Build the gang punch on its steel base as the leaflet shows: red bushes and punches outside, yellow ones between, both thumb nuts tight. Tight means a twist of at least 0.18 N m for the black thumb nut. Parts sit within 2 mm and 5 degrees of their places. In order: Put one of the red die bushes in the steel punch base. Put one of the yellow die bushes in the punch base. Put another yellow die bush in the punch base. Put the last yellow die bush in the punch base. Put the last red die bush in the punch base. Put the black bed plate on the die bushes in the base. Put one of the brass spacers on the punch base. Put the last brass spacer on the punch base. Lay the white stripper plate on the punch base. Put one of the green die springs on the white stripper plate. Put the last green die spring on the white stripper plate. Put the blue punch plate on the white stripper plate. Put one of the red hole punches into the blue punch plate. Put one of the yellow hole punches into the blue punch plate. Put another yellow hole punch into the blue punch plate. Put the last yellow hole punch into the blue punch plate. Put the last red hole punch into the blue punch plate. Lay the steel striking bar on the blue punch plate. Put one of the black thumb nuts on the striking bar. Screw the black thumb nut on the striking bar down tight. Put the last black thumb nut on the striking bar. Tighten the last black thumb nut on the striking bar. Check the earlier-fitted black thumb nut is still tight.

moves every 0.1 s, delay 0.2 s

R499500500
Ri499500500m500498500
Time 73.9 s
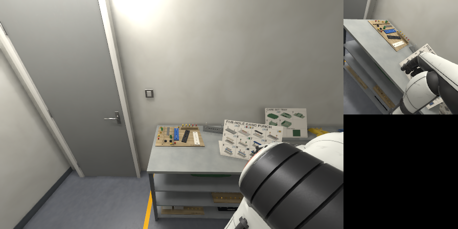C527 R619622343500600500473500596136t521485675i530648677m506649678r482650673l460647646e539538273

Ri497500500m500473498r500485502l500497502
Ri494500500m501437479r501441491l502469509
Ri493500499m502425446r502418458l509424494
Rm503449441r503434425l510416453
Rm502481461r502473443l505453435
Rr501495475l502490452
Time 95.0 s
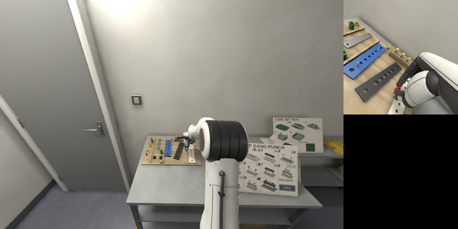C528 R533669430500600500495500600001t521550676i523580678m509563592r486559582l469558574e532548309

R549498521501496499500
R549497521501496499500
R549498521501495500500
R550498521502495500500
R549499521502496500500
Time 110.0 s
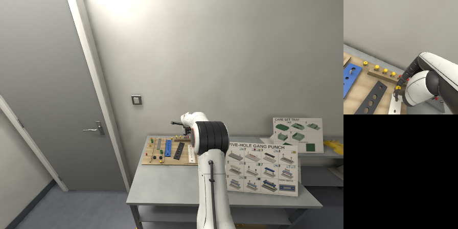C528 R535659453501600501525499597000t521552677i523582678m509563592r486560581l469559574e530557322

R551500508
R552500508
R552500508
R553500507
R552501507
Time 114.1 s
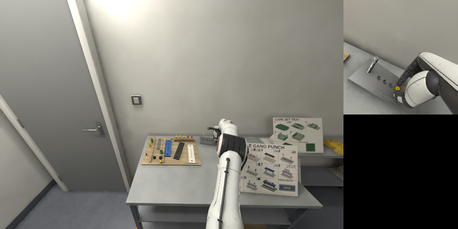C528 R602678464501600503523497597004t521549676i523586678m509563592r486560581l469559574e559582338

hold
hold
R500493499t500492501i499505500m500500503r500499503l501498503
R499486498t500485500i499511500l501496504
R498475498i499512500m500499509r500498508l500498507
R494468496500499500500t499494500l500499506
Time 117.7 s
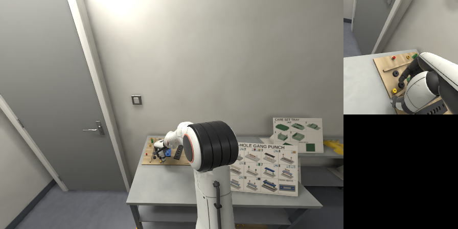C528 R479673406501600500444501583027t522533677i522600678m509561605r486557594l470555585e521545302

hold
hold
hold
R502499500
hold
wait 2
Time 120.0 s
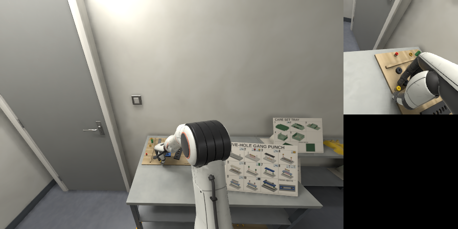C528 R479680407500600500444500583009t522545677i522588678m509562606r486557594l469555585e520547307

Rt499506500i500494500
hold
Rt500506500i501494500
Rt500505500i501494500
Rt500502499i500497499
Rt501505498i501494498m500500497r500500497l501500497
Rt501507497i501493497m500499495r500500496l501501496
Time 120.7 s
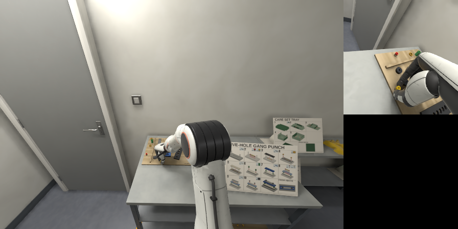C528 R479680407500600500444500583001t521550677i523582679m509562606r486557594l469555585e520547307

Rt501508498i501493498r500500496
Rm500500495r500500496l501501496
Rm500500495r500500496
Rm500500496r500501496l500501497
R500497499m500500496r500501496l500501497
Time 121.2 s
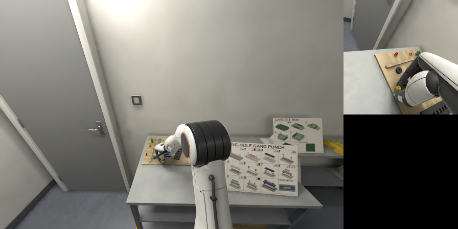C528 R479680407500600500444500583000t521551677i523582678m509562600r486557589l470557580e520547307

R500495499m500500496r500501496l500501497
R501489499
R501483499m500501497r499502498l500501498
R506476502500501500500
R516470507500503500500
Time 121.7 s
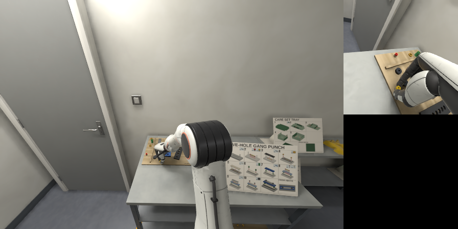C528 R479678407500600500444500583000t521551677i523582679m509562593r486558583l469558575e520547305

R530472514500505500500
R541484519500508500500
R546493523500510500500
R549496524500510500500
R548496523500509499500
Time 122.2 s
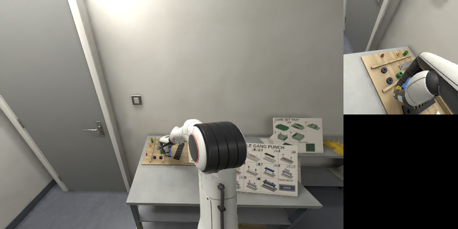C527 R491666413500600501451499587000t521551677i523582679m509563592r486560582l469559574e525544301

R549497523501510499500
R548498523501510499500
R548498523501510499500
R548498523501510499500
R548499523501510499500
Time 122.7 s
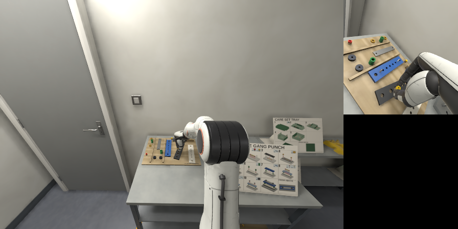C528 R517664426500600501468499595000t521551677i523582679m509563592r486560582l469559574e530547307

R548499523501510499500
R548499523501510499500
R548499523501510499500
R548500523502510499500
R547500523502509499500
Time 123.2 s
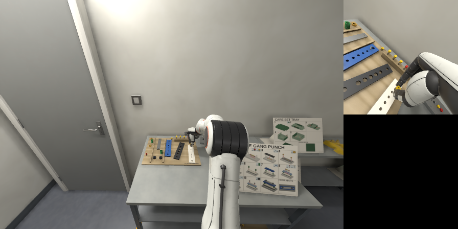C528 R544664439500600501486499599000t521551677i523582679m509563592r486560582l469559574e538552316

R547500523501509499500
R547500524501510499500
R547501524502510499500
R547502524502510499500
R546503523501510499500
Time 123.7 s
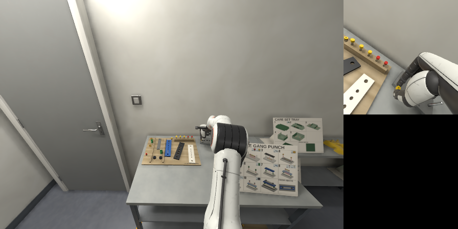C528 R570665452499600501504499600000t521551677i523582679m509563592r486560582l469559574e546562326

R542508521501509499500
R536515518502508499500
R524520513502505498500
R510519506502502498500
R500513501
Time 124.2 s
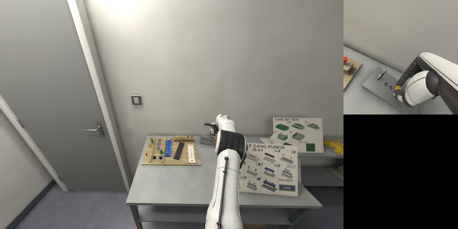C528 R594670464499600501522499598000t521551677i523582679m509563592r486560582l469559574e556578337

R497505499
hold
R499499499
hold
hold
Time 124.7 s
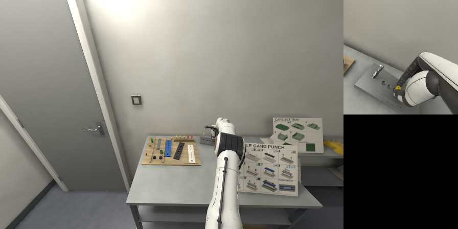C528 R597676466501600503523497597000t521551677i523582679m509563592r486560582l469559574e557581339

hold
R498498498t499506498i501492497
hold
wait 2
R500500500
R500501500499501500500
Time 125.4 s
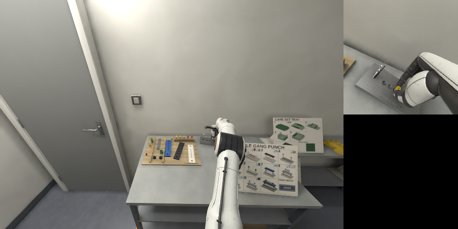C528 R597676466501600503523497597000t520550677i523580678m509563592r486560582l469559574e557581338

R499502499t501507498i501494498
R499502499500500500500
hold
R500500499
hold
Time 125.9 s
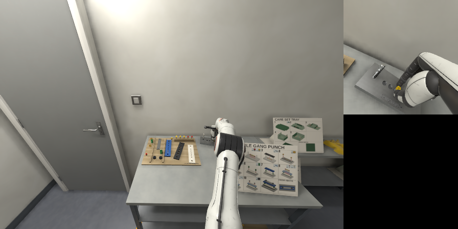C528 R597677466501600502524498597000t521550676i523581678m509563592r486560582l469559574e557582339

hold
R499499498
hold
hold
R499497499
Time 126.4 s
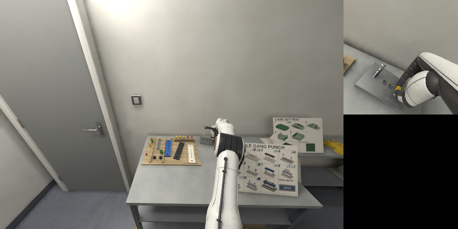C528 R597678466501600502524498597000t521550676i523581678m509563592r486560582l469559574e557582339

hold
R499497499
hold
hold
R500500498
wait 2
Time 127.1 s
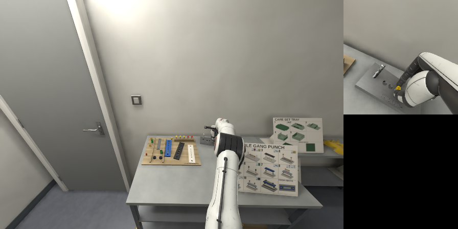C528 R597677466501600502524498597000t521550676i523581678m509563592r486560582l469559574e557582339

R499499499
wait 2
Rt501504499i500497499
Rt499500500i500499500
Rt500499500i500501500
Rt500498500i500501500
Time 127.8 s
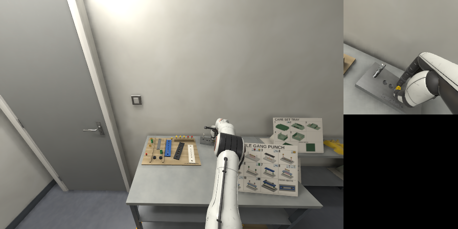C528 R597678466501600502524498597001t521550677i523581678m509563592r486560582l469559574e557582339

Rt500498500i500502500
Rt500497500i499503500
Rt500498500m500500501r500500501l500500501
Ri500503500m500501505r500500504l501498505
Rt501500500i500502500m499501506r500499505l500499504
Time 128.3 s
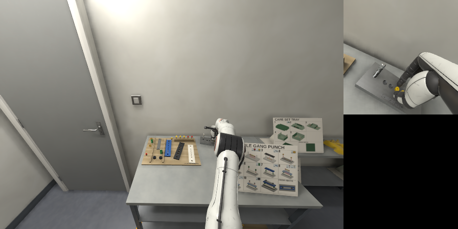C528 R597677466501600502524498597006t520546677i522584678m509563592r486560582l469559574e557582339

Rm499501506r500499505l501498507
Rm500497507r500501505
Rm500498506r500500503l501498504
Rm500499505r500500503l500500502
Rl501500502
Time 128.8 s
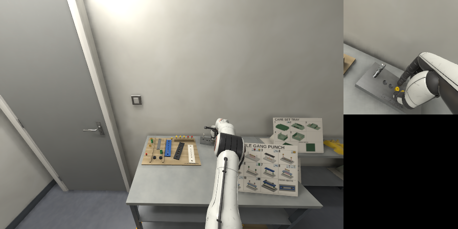C528 R597677466501600502524498597007t521546677i522587678m509562602r486559590l469556583e557582339

Rr500499502
R499496499t500499500i499502500
R499491499r500499501
R499480499r500499501
R500469498
R496461499500499500500
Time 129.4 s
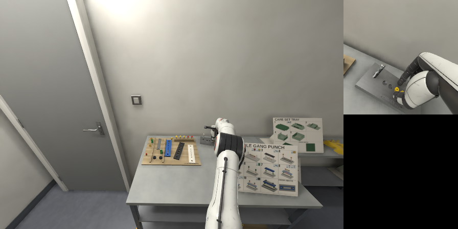C528 R597676466501600502524498597008t521545677i522588678m509562605r486558593l470556585e557581339

R489458500500498500500
R476464502500496500500
R461477503499493499500
R450490504499491499500
R448495505499491499500
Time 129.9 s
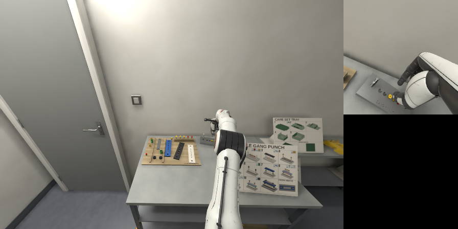C528 R592657466501600503521497598009t521545677i522588678m509562605r486557594l470556585e554575335

R449495504500491499500
R447497504500490499500
R447497505500490499500
R449498505499491500500
R448499505500491500500
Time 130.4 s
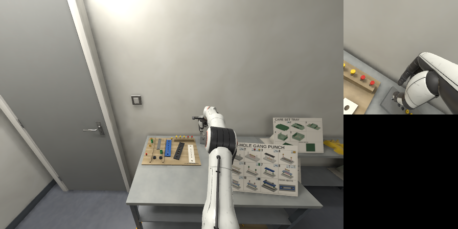C528 R564654469504600502503498600009t521545677i522588678m509562605r486557594l470556585e544571335

R449500504500491500500
R449499504500491500500
R449499505500491499500
R449501505500490499500
R449502505500490500500
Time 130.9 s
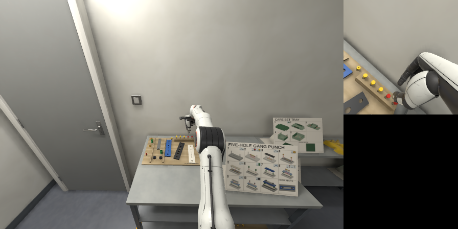C528 R536654473505600502485499599009t521545677i522588678m509562605r486557594l470556585e534572337

R449504505500491500500i501500500m499500500
R450506505500491500500
R459517503500493500500
R476531502500496500500
R490538500500498501500
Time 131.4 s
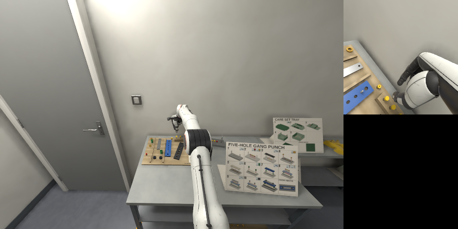C528 R507656476507600502468500595008t521545677i523588678m508562605r486557594l470556585e525578342

R498533499501499501500
R501520499
R501508499
hold
hold
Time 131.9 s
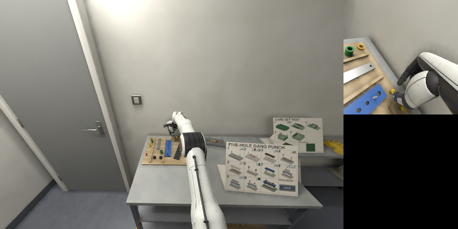C528 R500672477507600502463500593008t521545677i523588678m508562606r486557594l470556585e522584345

hold
R501499499
hold
R502499499
R502499499
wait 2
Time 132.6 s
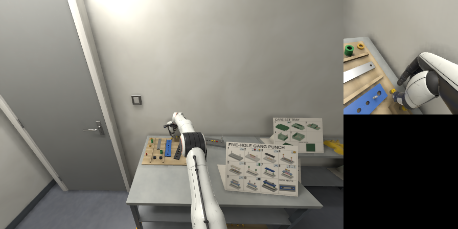C528 R501673477507600503464500593008t521545677i523588678m508562606r486557594l470556585e522584345

R500505499
R501510499500499500500
R501512499
R501509499500499500500
R500507498m499500500
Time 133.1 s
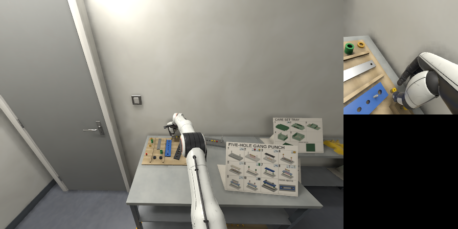C528 R501675477507600503463500593008t521545677i523588678m508562606r486557594l470556585e522585346

R500506499
R500505499
R500503499i500501500
R500501499m499500500
Ri500501500
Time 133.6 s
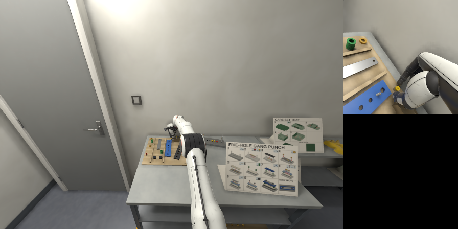C528 R501680477507600502462500593008t521545677i523587678m507562606r486557594l470556585e522587347

Ri500501500
Ri501501500
hold
Ri501501500
Rm499499500
hold
R500499499
Rm499500499
hold
Ri500501500
hold
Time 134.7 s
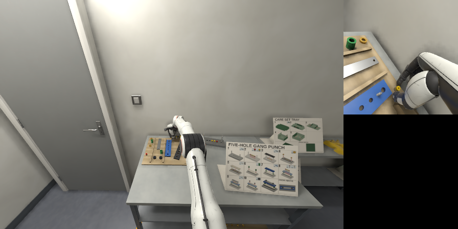C528 R501680477507600503462500593008t521545677i526587678m505562606r486557594l470556585e522587347

Ri500501500m499499500
Rt500505500i501498501
Rm498500500
Rt500505500i501497500
Rt500505500i501495500
Rt500505500i501496500m499500500
Rt500501499i499500499m501500500
R500499499t501504498i499497498m502500498r500500499l500500498
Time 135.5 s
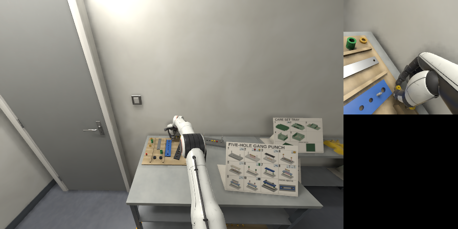C528 R501680477507600503462500593000t521551677i528584679m504562606r486557594l470556585e522587347

Rt501506498i498495498m502499495r500500496l500500496
Rm502499495r500500496l501500496
Ri498495499m502500495r500500496l501501496
Ri499495498m501500495r500500496l501501496
Ri499494498m501500496r500501496
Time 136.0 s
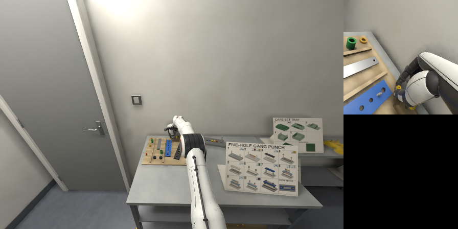C528 R501680477507600503462500593000t521553676i526583678m506561601r486557590l470556581e522587347

Rm501500496r500501496l500501497
R500497499m501500496r500501497l500501497
R500494499t500505498m501501496r500501497
R500489499
R500483499i499495498r499502498l500501499
